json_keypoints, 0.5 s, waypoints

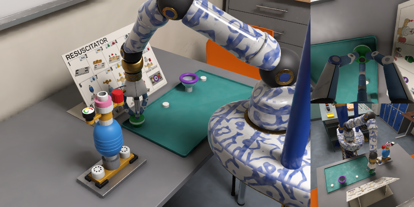R 530 92 60, 0 0 -100, 78 -63 0, 20, tips 0 -18 146, 16 9 147, -16 9 147. Base. Camera -248 896 833, 54 -64 -55, -78 -63 -3
{"arm": {"points": [530.0, 91.4, 179.8, 514.1, 104.2, 59.9, 545.6, 78.8, 59.8], "thumb": [0.0, -18.1, 146.5], "index": [15.7, 8.9, 146.6], "middle": [-16.1, 9.3, 146.6]}, "base": [0.0, 0.0, 0.000]}

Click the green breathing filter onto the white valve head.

{"arm": {"points": [530.2, 92.3, 183.8, 521.5, 98.3, 63.8, 538.2, 84.8, 63.9], "thumb": [0.0, -4.1, 139.6], "index": [-2.1, -1.3, 137.1], "middle": [1.2, -0.6, 137.2]}, "base": [0.0, 0.1, -0.001]}
